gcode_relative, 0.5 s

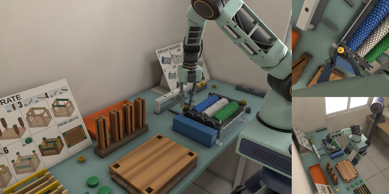R 428 -46 115, 0 -1 -100, -64 -77 0, 28. Base. Camera -110 820 654, 61 -66 -45, -73 -68 0

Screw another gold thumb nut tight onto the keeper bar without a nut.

G91 G1 X-0.8 Y-0.4 Z2.1 A-0.1 B-0.1 C21.2 S36.4
